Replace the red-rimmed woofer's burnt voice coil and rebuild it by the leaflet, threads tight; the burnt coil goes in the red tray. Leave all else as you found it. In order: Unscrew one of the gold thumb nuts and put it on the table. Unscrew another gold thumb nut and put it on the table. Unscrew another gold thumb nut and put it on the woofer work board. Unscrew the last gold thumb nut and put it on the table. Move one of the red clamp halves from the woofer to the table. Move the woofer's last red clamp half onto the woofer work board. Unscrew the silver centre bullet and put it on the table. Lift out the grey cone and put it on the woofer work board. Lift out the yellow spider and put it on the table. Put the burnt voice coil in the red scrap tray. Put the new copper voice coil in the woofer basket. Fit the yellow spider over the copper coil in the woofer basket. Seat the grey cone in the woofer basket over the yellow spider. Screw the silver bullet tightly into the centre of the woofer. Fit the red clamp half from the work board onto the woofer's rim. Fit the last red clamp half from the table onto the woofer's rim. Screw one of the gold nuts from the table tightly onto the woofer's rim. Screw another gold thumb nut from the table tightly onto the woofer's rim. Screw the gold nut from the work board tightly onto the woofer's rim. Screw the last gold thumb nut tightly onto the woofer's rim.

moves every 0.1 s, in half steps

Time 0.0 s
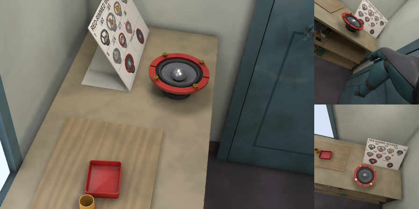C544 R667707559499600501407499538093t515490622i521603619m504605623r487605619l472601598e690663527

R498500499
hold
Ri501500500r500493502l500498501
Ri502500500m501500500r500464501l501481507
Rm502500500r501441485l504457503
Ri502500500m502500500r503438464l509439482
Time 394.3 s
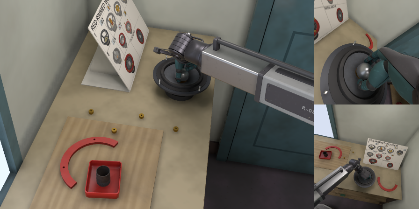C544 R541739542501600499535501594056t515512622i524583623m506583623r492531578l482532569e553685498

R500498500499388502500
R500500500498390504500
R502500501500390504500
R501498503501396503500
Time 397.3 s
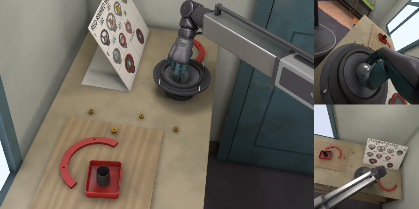C544 R541739542500600500467500406042t515519622i524576623m506576622r492530574l483531565e562685547

R500498500502610501500r500499496l501499496
R500498500501612503500m500484495r500499496l500499496
R500498500502612501500
R500498500502612501500t502528491i499485498m500485496r500499496l500500498
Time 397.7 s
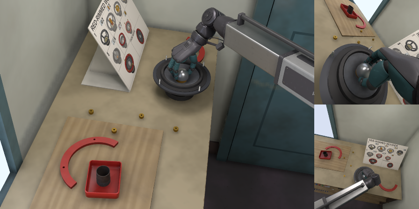C544 R541738542501600499408500461042t515518622i524575623m505575623r492529570l484530560e579685532

R500498500502610501500t502527492r500499496l501501498
R500498500503612499500t502526492i498486498m500486496r500500496
R500498500503612499500t502524493m500486496l500501499
R500498500504608500500t502521494i498488498m500487497r500500497
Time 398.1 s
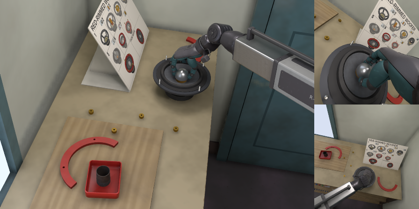C544 R541738542500600498414501551042t515518622i524575623m506575623r492528566l484531557e581684511

R500498500505602498500t502520495m500488497r500500497
R500498500504602497500t502519495i499489498m500489497
R500498500503604499500r500501498
R500498500504606497500t502522494i498487498m500487496
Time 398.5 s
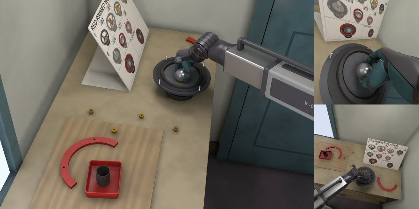C544 R541738542499600499475501597042t515518622i524575623m506575623r492528564l483531557e569684498

R500498500502608496500t502527492i498485498m500485496
R497498501502610496500t502529491i498483497m500484495
R497498501502612496500m500483495
R497500501501612498500m499484495
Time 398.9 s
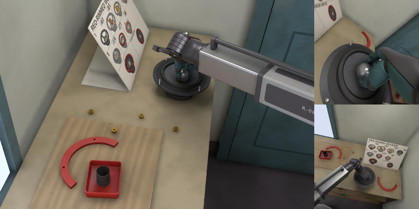C544 R541739542499600500544501590042t514518622i525575623m507575623r492529564l483531557e549685500

R498500499501612498500t504528491i497485497
R498500499499610497500t504527492i497486498m499485496
R497500501499610497500t504526493
R497500501499590497500t502515497i499492499m500492498
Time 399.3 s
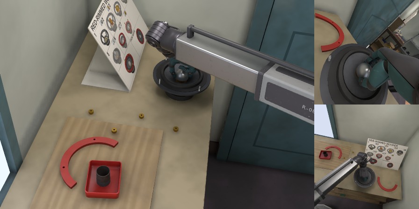C544 R541739542499600501599501517042t515518622i524575623m506575623r492529564l483531557e533685516

R497500501496548498500t500501500i501499500m500499500r500500499
Rt500499500i501500500m501500500r500500501
Rt500499500m500500499r499500500
Rt500499500i499500500m500500499r500500499
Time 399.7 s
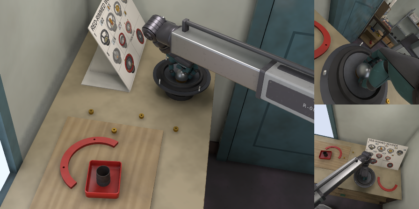C544 R541739542500600500600500496046t514516622i525577623m506578623r492529565l483531557e531686522

R500500500t500499500i500501500m500501500r500500499
Rt500495500i500504500m500504500
Rt500495500i500507500m500506500r499501506l500499505
Ri499505500m500505500r499501507l500500504
Rt501499500m500502500r499501505l499501507
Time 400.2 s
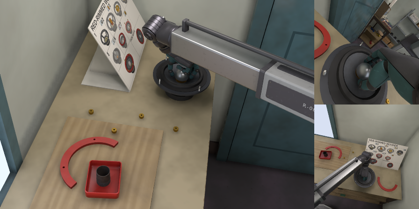C544 R541739542500600500600500496055t514512622i525582623m506582623r492529567l483531559e531686522

R500500500500480500500r500501503l500501505
R499500502500436500500r500501503l500501505
R500498500500402500500r500501503
R499498497500390500500r500501503
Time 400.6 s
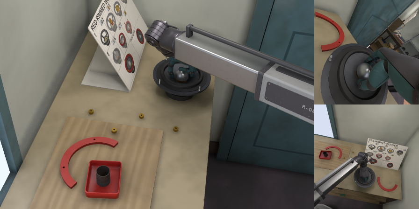C544 R541739542500600499596500528056t515512622i524583623m506583623r492530573l482532565e535685512

R500498500502390501500r500501503l500501502
R500500500502388501500l500501502
R500500500500388500500r500500503l500501505
R500498500500388500500l500500504
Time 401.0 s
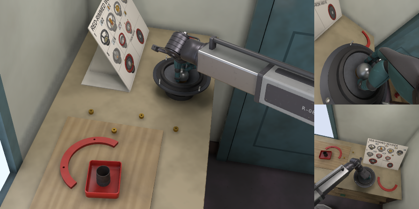C544 R541739542501600499535501594056t515512622i524583623m506583623r492532577l482533568e553685498

R500498500501388503500
R501500498500390504500
R500500500499394502500
R499498502499398502500
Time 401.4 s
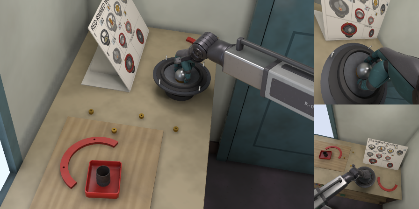C544 R541738542502600499455502589056t515512622i524583623m506583623r492531579l482532570e572684500

R499498502498398504500
R500498500498394504500
R499500502498390504500
R498500504498390504500
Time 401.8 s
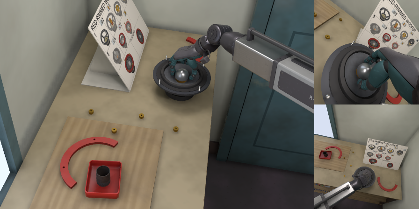C544 R542738541502600500409502542056t515512622i524583623m506583623r492531579l482532571e582684515

R498498504496388503500
R499498502495388502500
R499500502496388500500
R499500502496388500500
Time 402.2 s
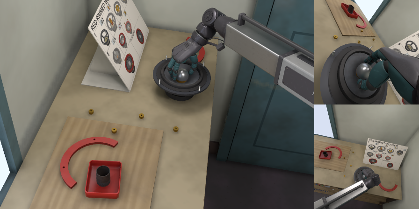C544 R542738542501600501413501451056t515512622i524583623m506583623r492531579l482532571e576685536

R497500501496388500500
R497500501496388498500
R499500502496402498500
R497500501496442498500
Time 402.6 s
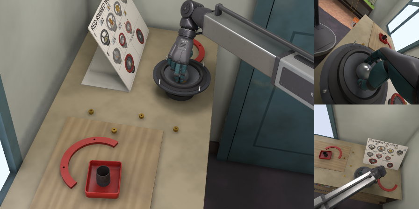C544 R541739542500600501467501406056t515512622i524583623m506583623r492531579l482532571e559685548

R497500501498480499500
hold
hold
Rt500502500m500498500
Rt500505500i500496500m500495500
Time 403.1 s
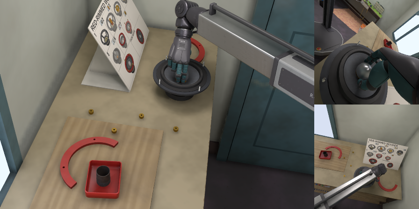C544 R541739542500600500483500401056t515512622i524583623m506583623r492531579l482532571e556686549

Rt500509500i500493500
Rt500503500i500490500m500495500
Rt500497500i500497500m500495500
Rt500496500m500495500
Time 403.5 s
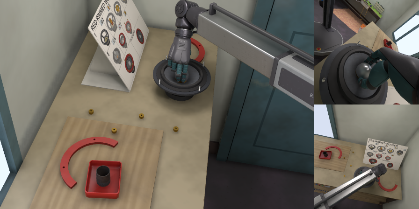C544 R541739542500600500483500401047t515515622i524577623m506577623r492531579l482532571e556686549

Rt501509498i499493499m500495498r500500498l501500499
Rt502522495i499487498m500490497r500499496l501499496
Rt502530491i498483497m500486495
Rt502527492m500486496r500499496l502499496
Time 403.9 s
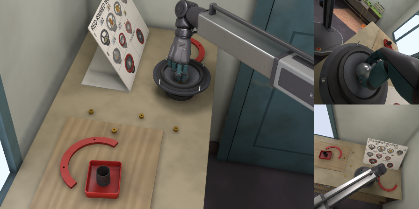C544 R541739542500600500483500401042t515518621i524576623m506575622r492531575l483531567e556686549

R500498500500508500500t502528492i498481497m500484496r500499496l502499496
R500498500501544498500r500499496
R500500500501578498500r500499496l501499496
R500500500502592501500t503528491m499484495r500499496l501499496
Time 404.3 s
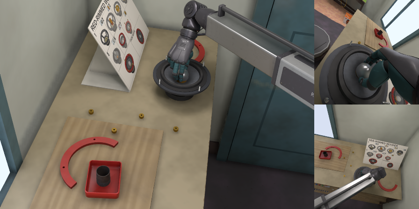C544 R541739542501600500454500411042t514518622i524575623m506575623r492530572l484530563e563685547

R500500500502596501500
R500500500502598501500t504527492i498484497m499486496r500499496l500500498
R500500500502598501500t504526493i499485497m500487496r500499496
R501500498502598501500t504525493r500499496l500501499
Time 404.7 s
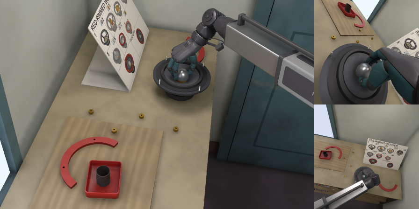C544 R541739542501600499404501473042t515517622i524575623m506575623r492528568l484530559e578685534

R501500498502596501500i499486498m500488497r500500496l500501499
R501500498502596501500l500501499
R501500498503596499500
R501502498503598499500
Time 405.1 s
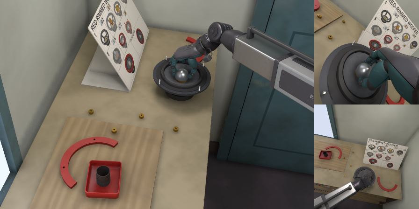C544 R541739542500600499410501544042t515518622i524575623m506575623r492528566l483531557e582684515

R499502497503596499500t504524493m500487496r499500497
R499502497503598499500t504523494m500488496
R498502499503588499500
R500500500504554497500t507522495i497486498l501500500
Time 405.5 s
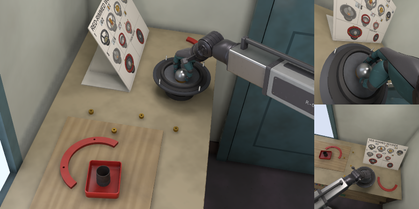C544 R541739542499600499455500589042t511518622i525574623m507576623r492528565l483531557e575684501

R500500500t509522495r500501498
R500500500501504498500
Rt511522495i497487498l500500501
R500500500500506500500
R500502500500524500500t512523494
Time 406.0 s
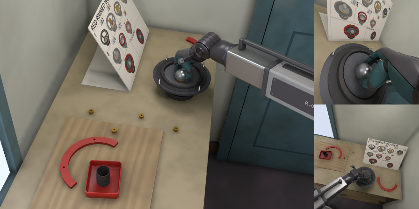C544 R541739542500600500459500591043t511517622i524574623m507576623r492529564l483531556e573685499

R500500500500536500500t512524493m498486496
R500500500501526498500t511525493i498486498
Rt509528492i498485497m499485496
Rt508529491i498484497
